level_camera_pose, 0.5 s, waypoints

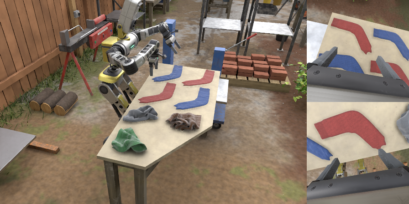R 13 840 1663, 0 100 0, -30 0 -95, 110. L 210 785 1946, 62 76 -19, -30 0 -95, 110. Base. Camera 1803, 1 56 83, 100 -1 0
R503710666500600500470500405110 L553696737562576481470500405110 B500500500

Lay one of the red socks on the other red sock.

R508710668501600502453502412100 L561697739561576481470500405060 B503500500
